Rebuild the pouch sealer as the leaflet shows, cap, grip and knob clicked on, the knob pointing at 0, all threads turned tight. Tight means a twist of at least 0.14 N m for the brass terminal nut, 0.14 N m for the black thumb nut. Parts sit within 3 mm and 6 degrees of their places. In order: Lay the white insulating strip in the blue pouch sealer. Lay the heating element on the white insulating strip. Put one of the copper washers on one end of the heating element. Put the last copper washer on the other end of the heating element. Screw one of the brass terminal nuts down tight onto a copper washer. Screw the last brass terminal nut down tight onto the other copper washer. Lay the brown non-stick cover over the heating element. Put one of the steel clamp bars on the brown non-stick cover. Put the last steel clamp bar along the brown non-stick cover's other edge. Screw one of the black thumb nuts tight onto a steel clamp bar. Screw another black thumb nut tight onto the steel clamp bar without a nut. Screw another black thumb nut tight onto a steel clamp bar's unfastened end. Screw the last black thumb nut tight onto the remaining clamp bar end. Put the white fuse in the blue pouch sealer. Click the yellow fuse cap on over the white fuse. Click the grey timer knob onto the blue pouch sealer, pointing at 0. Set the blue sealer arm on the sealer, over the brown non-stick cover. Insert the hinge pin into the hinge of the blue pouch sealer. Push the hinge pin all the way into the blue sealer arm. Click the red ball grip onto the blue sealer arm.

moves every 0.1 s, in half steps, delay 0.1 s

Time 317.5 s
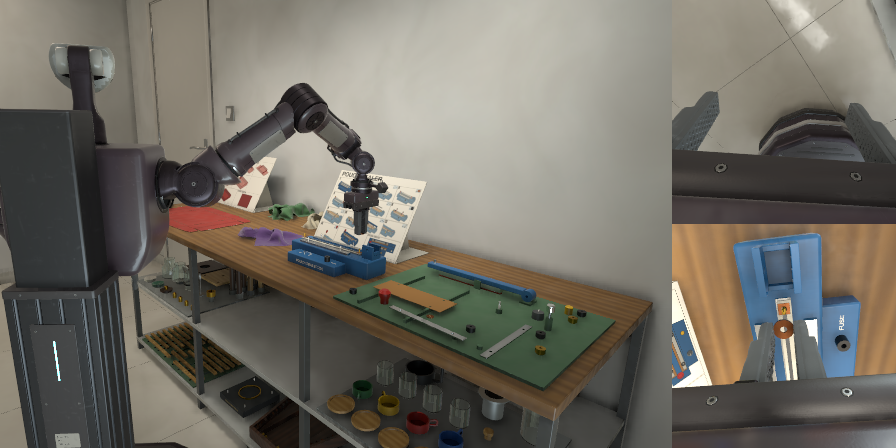C513 R518586585500600500429500430016e478494521 L309649617500600500600500507110e312605530

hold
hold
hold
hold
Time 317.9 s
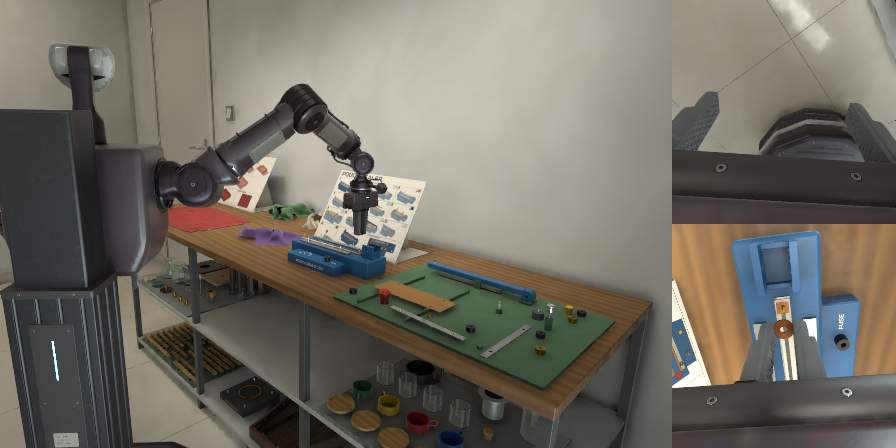C513 R519587585500600500429500430016e478494521 L310648617500600500600500507110e312605530

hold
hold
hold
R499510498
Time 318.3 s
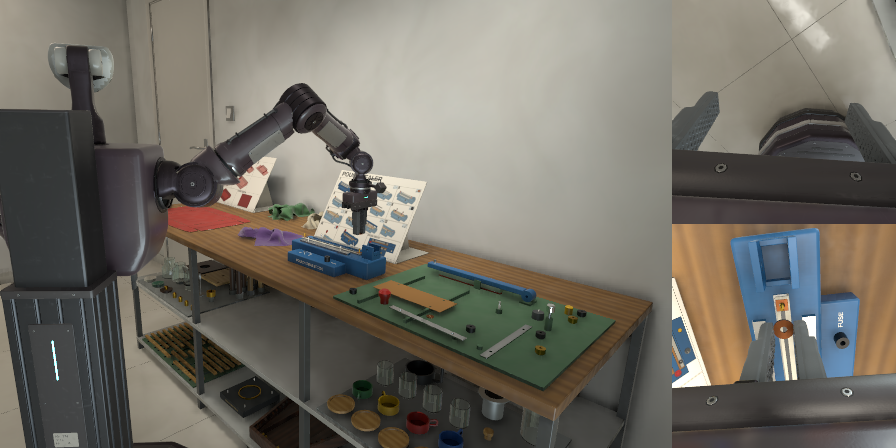C513 R518587585500600500429500430016e478494521 L309649617500600500600500507110e312605530

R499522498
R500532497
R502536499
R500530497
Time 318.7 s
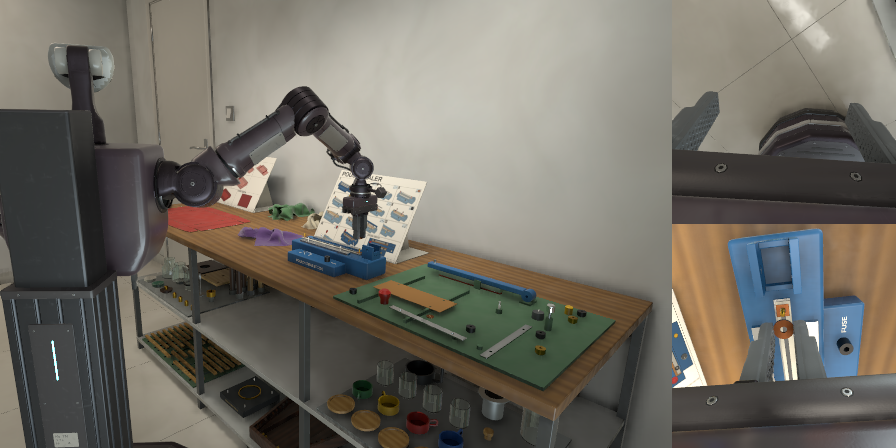C513 R518592585500600500429500430016e480497522 L309649617500600500600500507110e312605530

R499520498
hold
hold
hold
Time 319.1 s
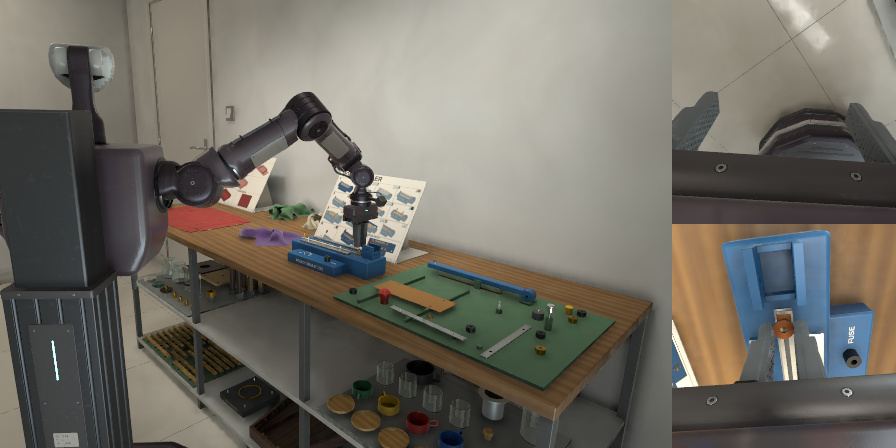C513 R519596585500600500429500430016e481499522 L309649617500600500600500507110e312605530

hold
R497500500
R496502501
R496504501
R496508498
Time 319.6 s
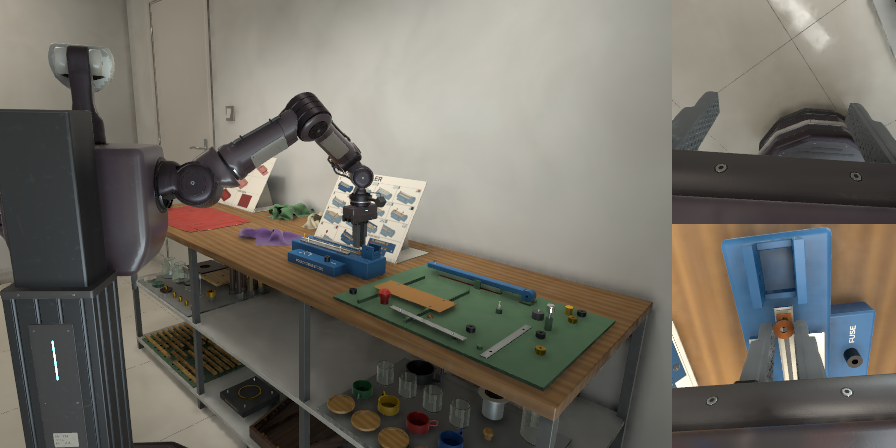C513 R518598586500600500429500430016e481499523 L309649617500600500600500507110e312605530

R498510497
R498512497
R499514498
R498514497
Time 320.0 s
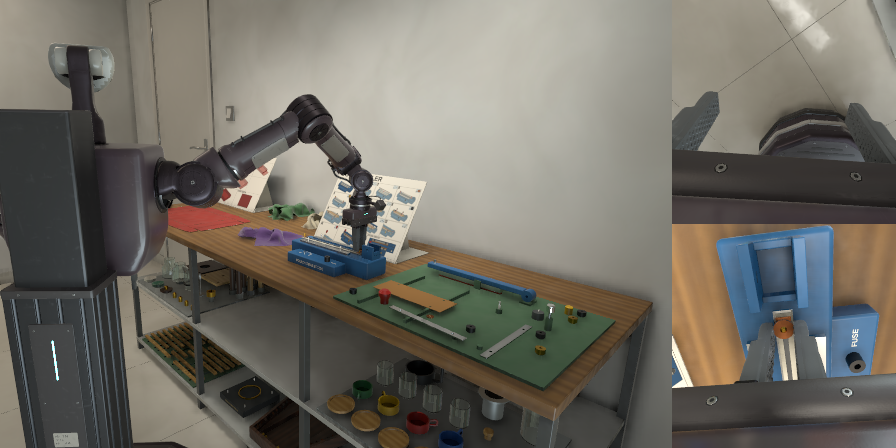C513 R518600586500600500429500430016e482501523 L309649617500600500600500507110e312605530

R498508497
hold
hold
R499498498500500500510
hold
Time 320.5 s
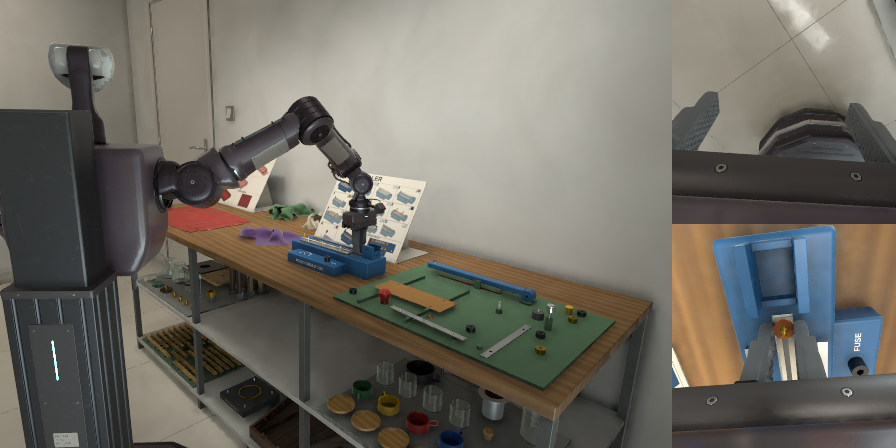C513 R518602585500600500429500430016e482501523 L309649617500600500600500507110e312605530

hold
hold
hold
hold
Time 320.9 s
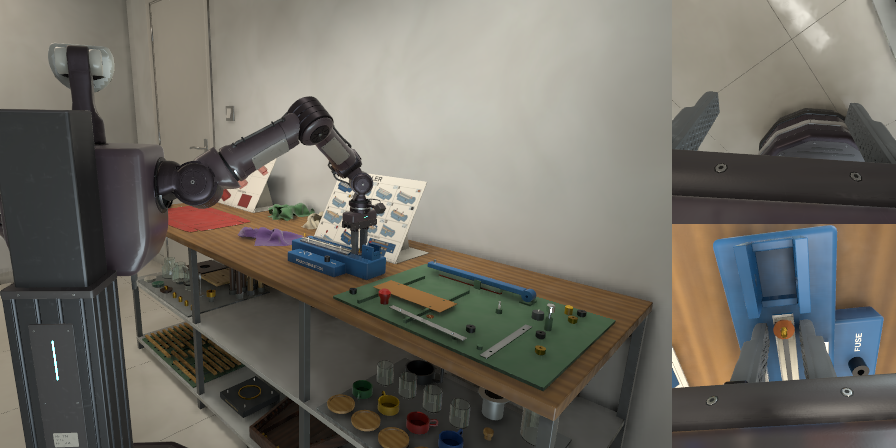C513 R518602586500600500429500430026e482501523 L309649617500600500600500507110e312605530

R498488497
R498470497
R498448494
R502432489
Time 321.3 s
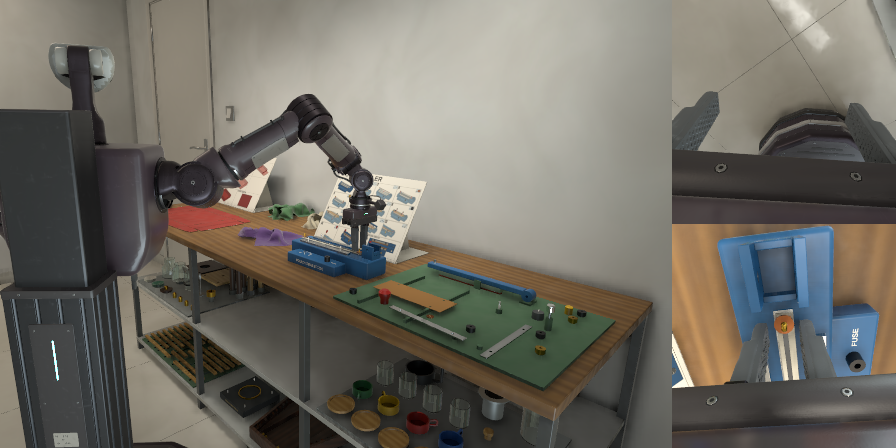C513 R518596585500600500429500430026e481498522 L309649617500600500600500507110e312605530

R510430470
R524442441
R535466415
R540494406
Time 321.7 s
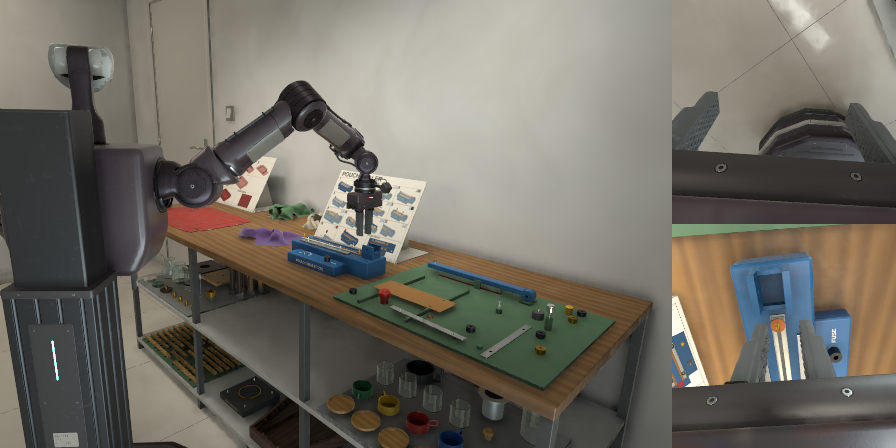C513 R523584574500600500429500430026e478492513 L309649617500600500600500507110e312605530

R541514403
R541522403
R541520401e508510457
R541520401
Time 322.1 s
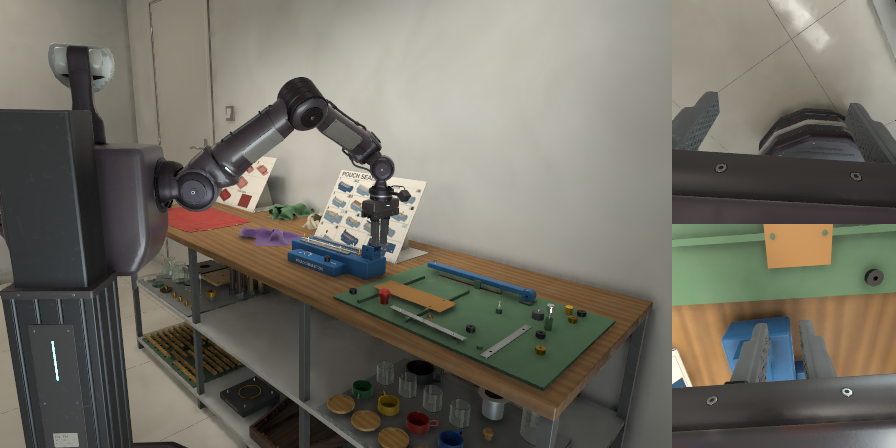C513 R535589551500600500429500430026e480493502 L309649617500600500600500507110e312605530

R541520403
R541520403
R541520403
R541522403
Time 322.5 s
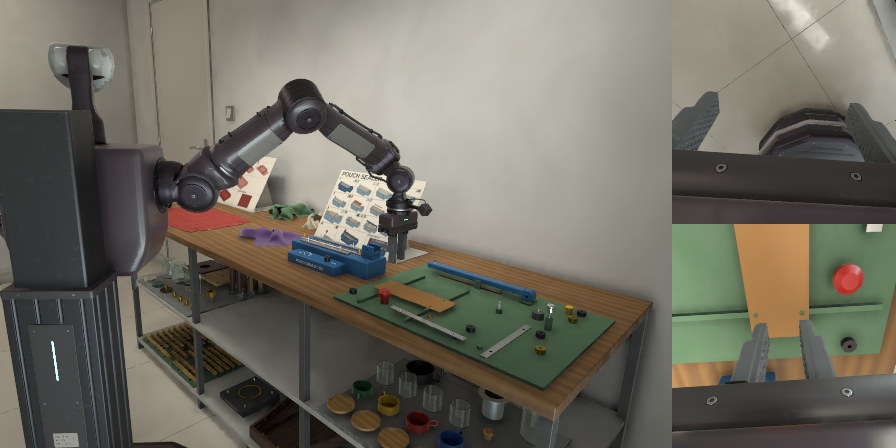C513 R543594532500600500429500430026e480494495 L309649617500600500600500507110e312605530

R541522403500500500500
R541522403
R539518407e508512501
R534516418e507508510
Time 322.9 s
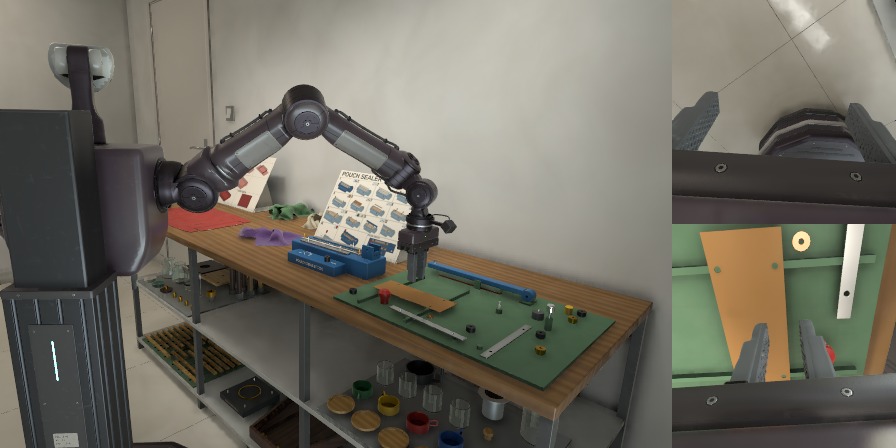C513 R554599509499600500429500430026e482497492 L310649617500600500600500507110e312605530

R526512434e508508511
R517508453e508510507
R509504471
R503500488
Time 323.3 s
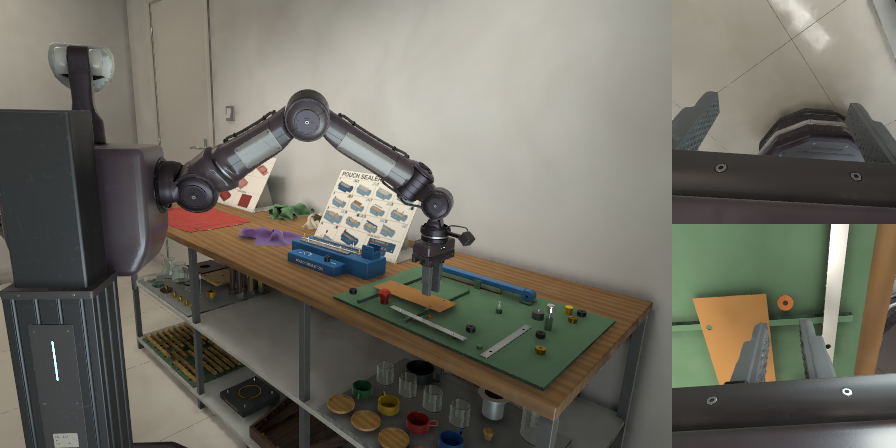C513 R558601501500600500429500430026e483498493 L309649617500600500600500507110e312605530

R500498497
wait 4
R497498500
hold
hold
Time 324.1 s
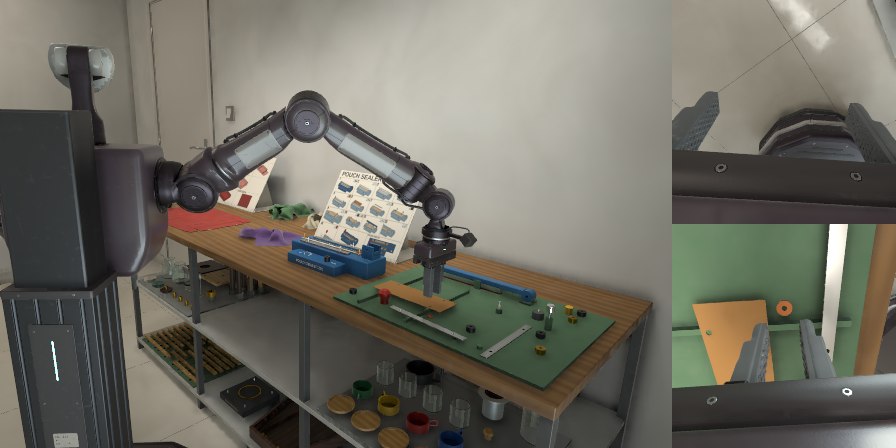C513 R558601501500600500429500430026e483498493 L309649617500600500600500507110e312605530

hold
R499514498500500500506
R499530498
R497542500
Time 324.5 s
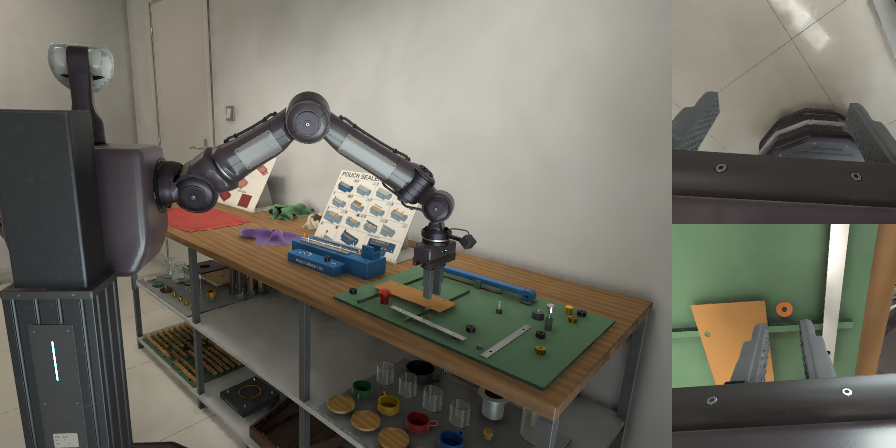C513 R558605501500600500429500430026e484500493 L309649617500600500600500507110e312605530

R498542497
R496538498
R499528498
R499524498
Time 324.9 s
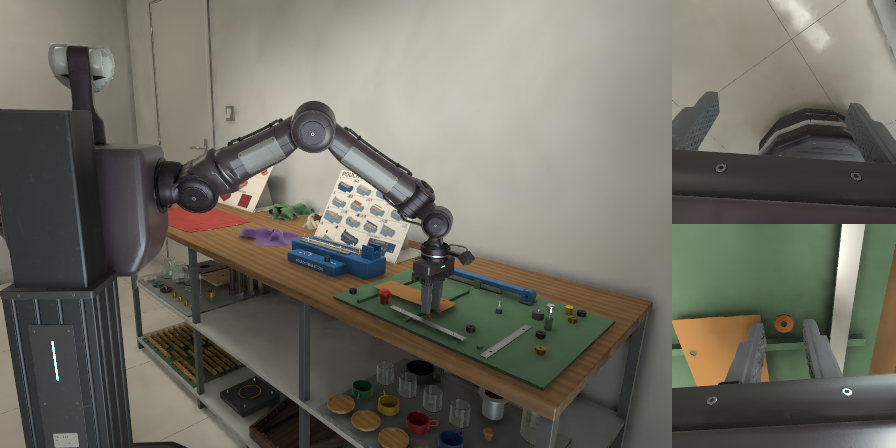C513 R558613501499600500429500430032e486505493 L309649617500600500600500507110e312605530

R499520498
R497520500
R497518500
hold
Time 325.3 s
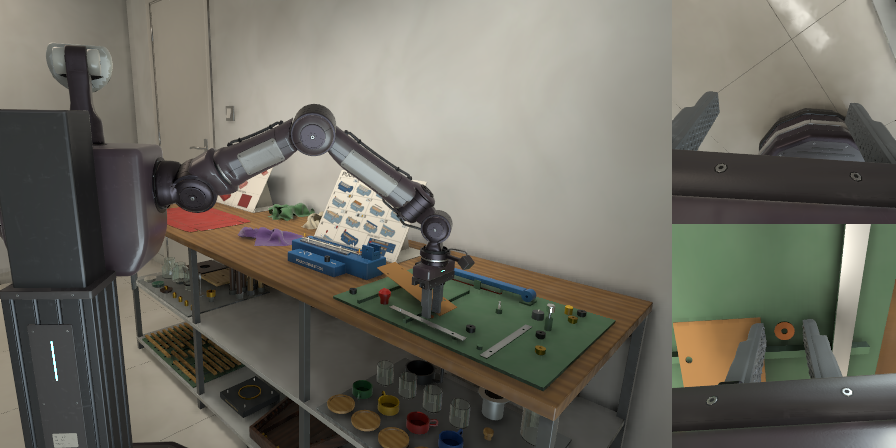C513 R558614500501600500428501430032e487506493 L309649617500600500600500507110e312605530

hold
R491504504
R491494504
R494488502
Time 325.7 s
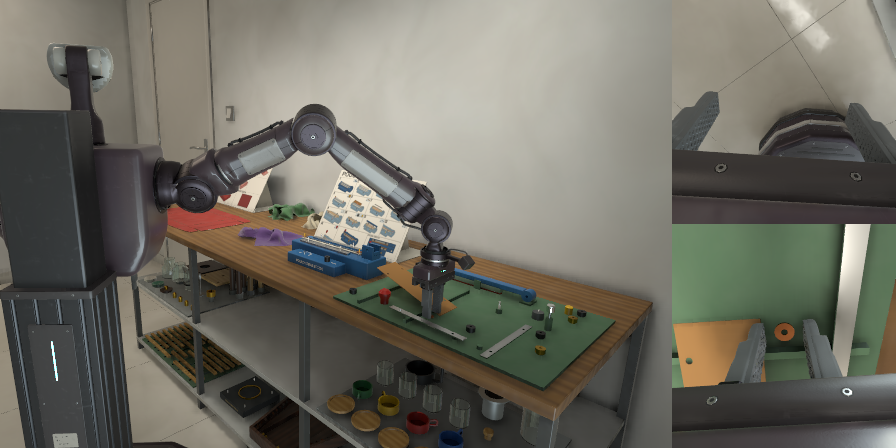C513 R558613501500600500429500430032e487505493 L309649617500600500600500507110e312605530

R497486500
R497488500
hold
hold
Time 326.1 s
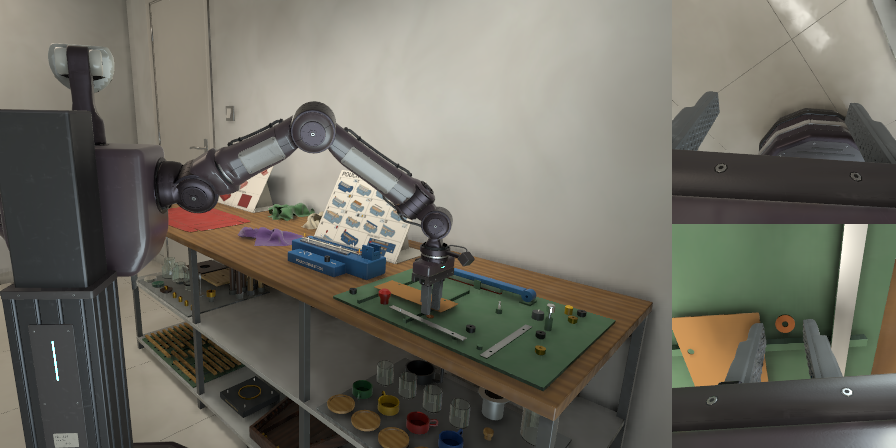C513 R558612501500600500429500430032e486504494 L309649617500600500600500507110e312605530

hold
R495498494
R493498490500502500500
R490498490500504497500
R490500490
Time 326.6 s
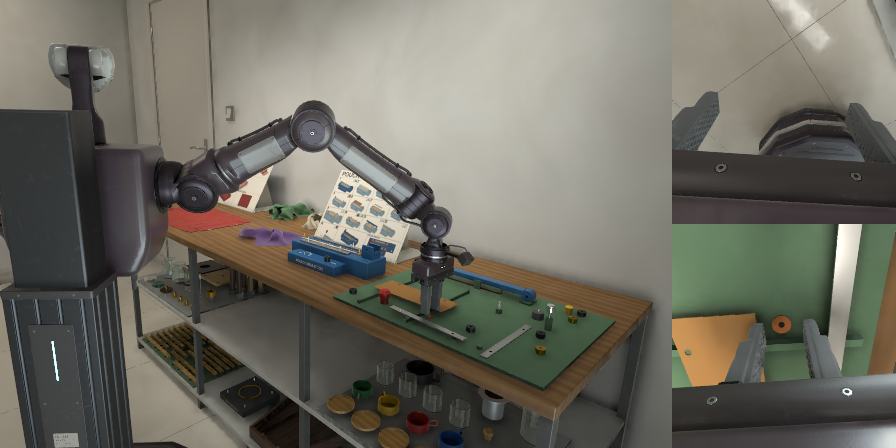C513 R557612500500600500428500430032e485503492 L309649617500600500600500507110e312605530

R495500494500502500500
hold
R499504498
R497508500
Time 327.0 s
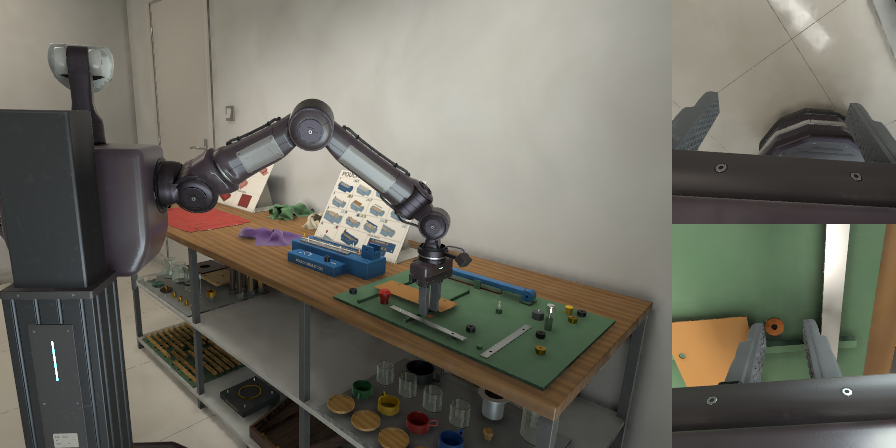C513 R556612499500600500427500431032e485503492 L309649617500600500600500507110e312605530

R497508500
R499506498
R500504500
R501502502
